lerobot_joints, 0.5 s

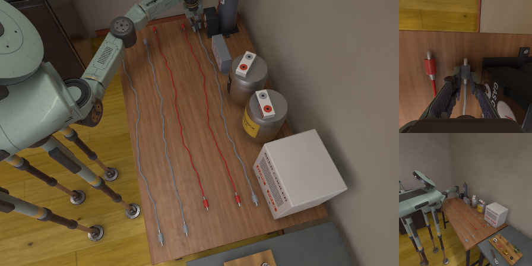R joints -41 96 95 37 -99 -84 -66, 913 266 23, 15 0 -99, 93 -35 14, 18. Torso joints 552. Base. Camera 279 -676 1100, 24 36 -90, 82 -57 -1
{"j1.pos": -41.0, "j2.pos": 96.5, "j3.pos": 95.0, "j4.pos": 37.5, "j5.pos": -98.5, "j6.pos": -83.5, "j7.pos": -65.9, "grip.pos": 15, "t1.pos": 551.7, "forward.pos": 0.0, "left.pos": 0.0, "turn_left.pos": 0.0}

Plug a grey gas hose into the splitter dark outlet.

{"j1.pos": -40.3, "j2.pos": 102.0, "j3.pos": 90.3, "j4.pos": 36.0, "j5.pos": -98.8, "j6.pos": -91.6, "j7.pos": -50.9, "grip.pos": 8, "t1.pos": 551.8, "forward.pos": 0.0, "left.pos": 0.0, "turn_left.pos": 0.0}
